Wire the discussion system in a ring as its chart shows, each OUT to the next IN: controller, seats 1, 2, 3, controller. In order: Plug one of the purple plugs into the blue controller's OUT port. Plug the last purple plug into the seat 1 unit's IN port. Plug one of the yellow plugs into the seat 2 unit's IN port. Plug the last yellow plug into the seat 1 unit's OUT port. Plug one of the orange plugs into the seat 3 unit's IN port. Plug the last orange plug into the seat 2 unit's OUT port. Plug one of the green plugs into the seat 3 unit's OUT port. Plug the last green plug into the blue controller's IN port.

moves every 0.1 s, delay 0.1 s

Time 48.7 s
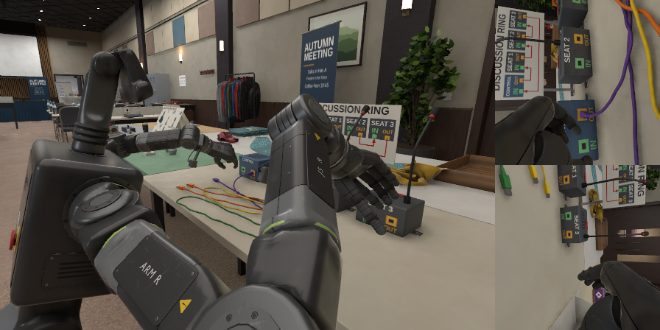C514 R557550361560574471543500590096t515488623i521606624m504606625r487607622l472604602e504546285 L480573533516571569401509513019t515477624i515430626m506457574r490460566l478461560e372549517

L487504503500478501500e516497501
L487504503500477501500
L487503503500477501500
L487504503500478501500
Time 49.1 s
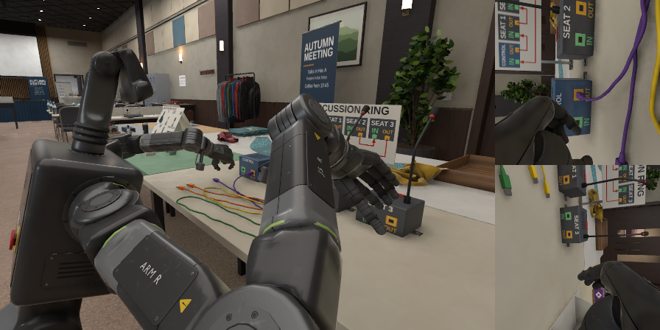C514 R557550361561574471543500590096t515488623i521606624m504606625r487607622l472604602e504546285 L475575535495571570402509485019t515477624i515430626m506457574r490460566l478461560e377548517

L487503504500479501500
L488503503500481501500
L490502502500485501500
L493501502500489501500
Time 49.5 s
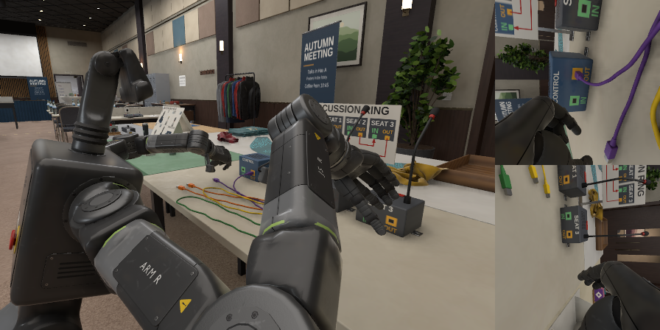C514 R557550361560574471543500590096t515488623i521606624m504606625r487607622l472604602e504546285 L470576536476571566409508458019t515477624i515430626m506457574r490460566l478461560e384549517

L496500501
hold
hold
hold
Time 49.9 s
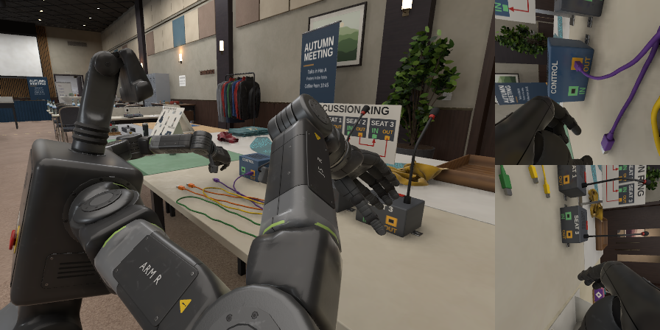C514 R557550361560574471543500590096t515488623i521606624m504606625r487607622l472604602e504546285 L468577536469571563414507450019t515477624i515430626m506457574r490460566l478461560e386549517

L499508500501499500500
L499517501501498500500
L500523501e503507500
L500521501500498500500
L499518500
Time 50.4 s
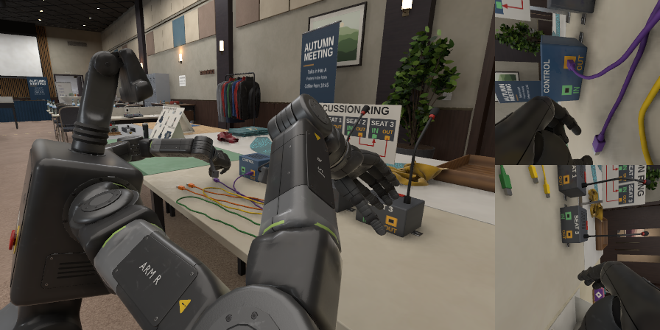C514 R557550361560574471543500590096t515488623i521606624m504606625r487607622l472604602e504546285 L468582537468570563415507448019t515477624i515430626m506457574r490460566l478461560e387551517

L498514500
L499508500
L499503500
hold
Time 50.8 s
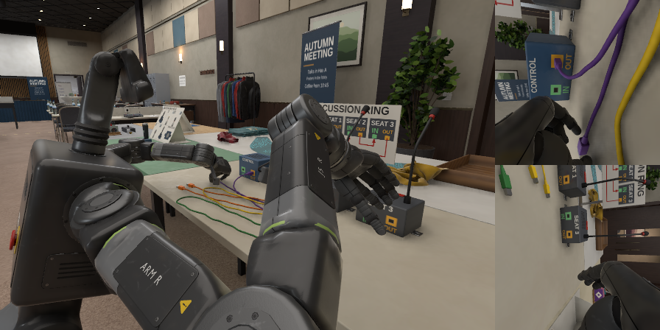C514 R557550361561574471543500590096t515488623i521606624m504606625r487607622l472604602e504546285 L468588537467570563415507447019t514477624i515430626m506457574r490460566l478461560e388553517

Lt502497500i500504500
Lt502495500i500506500
Li500506500
Lt502495500i500507500
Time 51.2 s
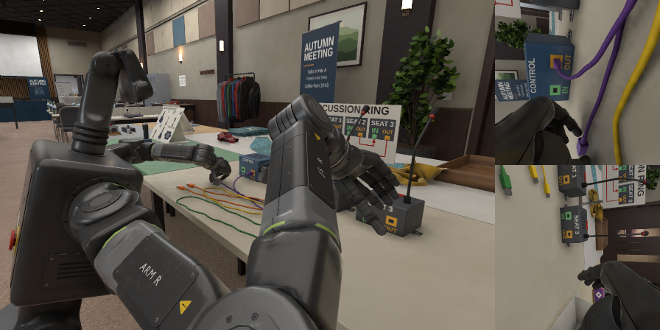C514 R557550361560574471543500590096t515488623i521606624m504606625r487607622l472604602e504546285 L468588536467570563415507447014t513474624i515435626m506457574r490460566l478461560e388553517

Lt503495500i501507500
Lt503495500i501507500
Lt503495500i501507500
Lt503495500i501507500
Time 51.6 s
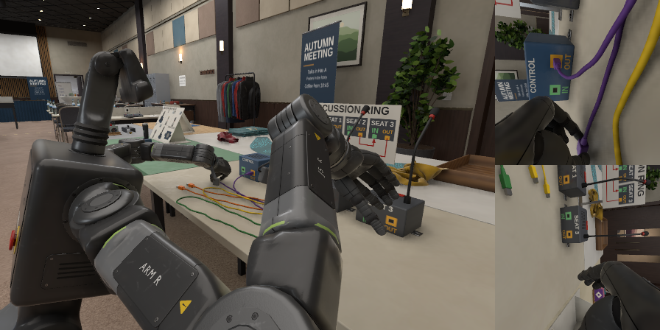C514 R557550361560574471543500590096t515488623i521606624m504606625r487607622l472604602e504546285 L468588537467570563415507447007t513471624i516441626m506457574r490460566l478461560e388553517

L499499500t502495500i501508499
L499492500t502494498i501507497
L499483500t503487496i502514494m500500498r500500498l501500498
L499474500t503481494i503518492m500500497r500500497
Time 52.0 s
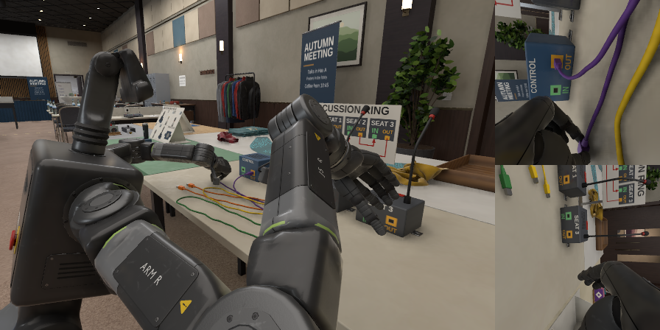C514 R557550361560574471543500590096t515488623i521606624m504606625r487607622l472604602e504546285 L468587537467570563415507447005t514470625i516444626m506457574r490460566l478461560e388553517

L499472500t502487497i502511496m500500497l501500497
L499479500t502490497i502509497m500500497r500500497
Lm500500497r500500497l501500498
Lm500500497l501500498
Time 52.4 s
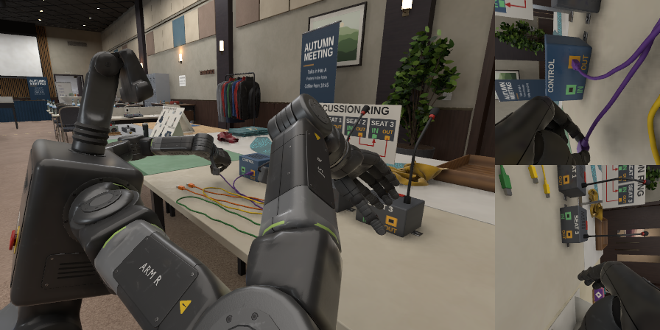C514 R557550361561574471543500590096t515488623i521606624m504606625r487607622l472604602e504546285 L468578537467571563415507447004t514469624i517444626m506457570r490460562l479461556e388550517

Lm500500497r500500497l500500498
hold
Lt501490498m500500497r500499497l500500498
hold
L500499499500504500500m500500497r500499498l500499498
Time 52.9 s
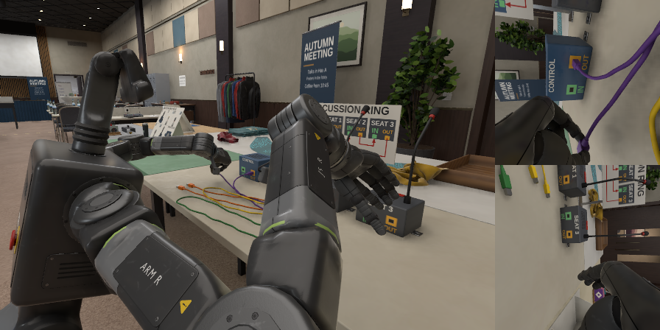C514 R557550361560574471543500590096t515488623i521606624m504606625r487607622l472604602e504546285 L468578537467570563415507447004t514469624i517444626m507457567r490460559l479461554e388549517

L502498499500508500500
L504498499500513500500e486497501
L505497498500515500500t502490497m500499499r499499499l500499499
L506497498500517500500
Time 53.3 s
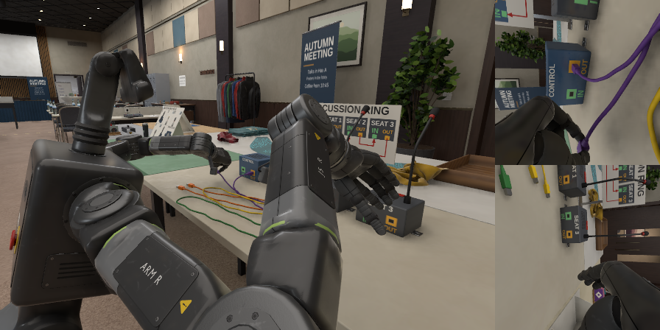C514 R557550361560574471543500590096t515488623i521606624m504606625r487607622l472604602e504546285 L469578536474570566410507457004t513469624i517444626m507457564r490459557l478460552e384549518

L506496498500518499500
L506497499500518499500m500499499r500498499l500499499
L506497499499518499500t502489497
L506497499499518500500t502490498
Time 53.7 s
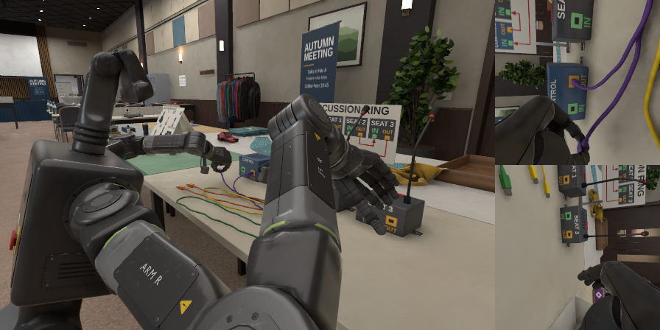C514 R557550361561574471543500590096t515488623i521606624m504606625r487607622l472604602e504546285 L473577536490570571403507479005t513469624i517444626m507455563r490457556l478458551e377549517

L506497499499518500500t503489497
L506497499500518500500t503487496i501512495
L506497499500518499500t503485495i502514494
L506497499499518500500t503483495i502516494
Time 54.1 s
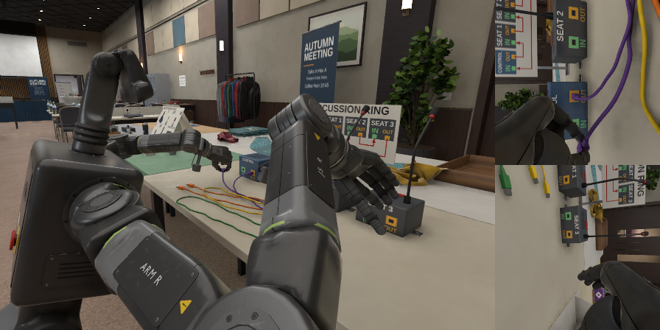C514 R557550361560574471543500590096t515488623i521606624m504606625r487607622l472604602e504546285 L476576536506571571400507502005t514469624i516444626m507455562r490457556l478458551e372549517

L506497499499518500500t503481494i503518493
L506497499499518500500t503479493i503520492e491496498
L506497499500517499500e492496499
L506497500500517499500e494496499
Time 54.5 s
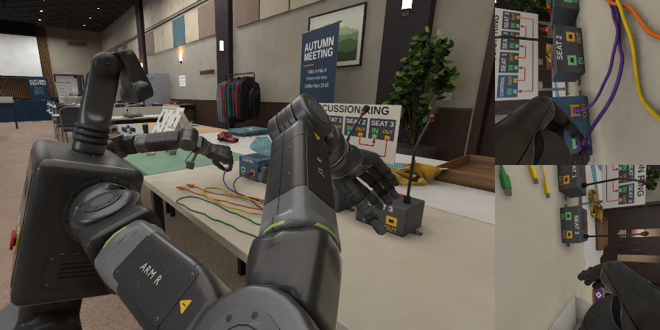C514 R557550361560574471543500590096t515488623i521606624m504606625r487607622l472604602e504546285 L479576535520571567403506522004t514469624i516445626m507455562r490457556l478458551e369549516

L507498500500518500500t504482494i502518492
L508496499499518500500t504488497i500512495
L508496497499518500500t504491498i500510496
L514497489499517499500i499509497
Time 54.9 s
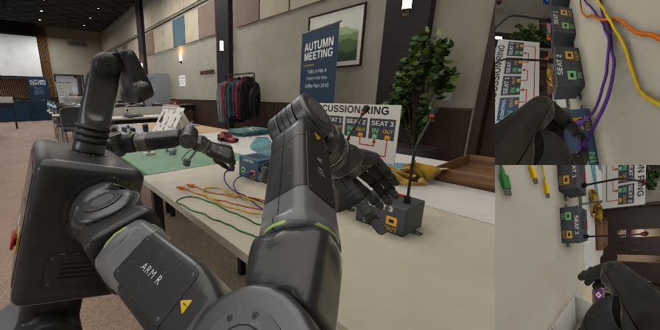C514 R557550361561574471543500590096t515488623i521606624m504606625r487607622l472604602e504546285 L483575535536571560411507546004t513469624i517444626m507455562r490457556l478458551e367548516

L522497479500517499500
L529499466500513500500
L532500459500509500500e531497503
L534500453500506500500
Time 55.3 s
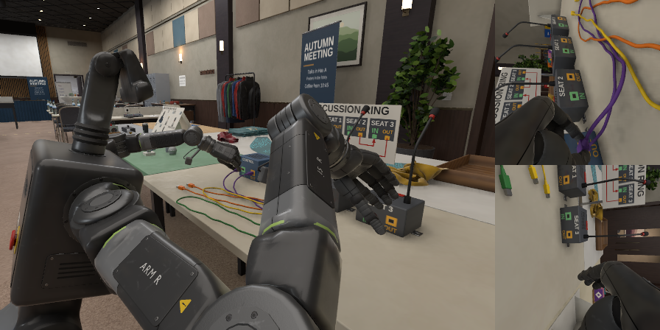C514 R557550361561574471543500590096t515488623i521606624m504606625r487607622l472604602e504546285 L492575526548571551422507562005t514469624i516444626m507455562r490457556l478458551e376548517

L534499453500504499500
L534499453500504500500
L534499453500504500500
L534500453500504500500e543497494
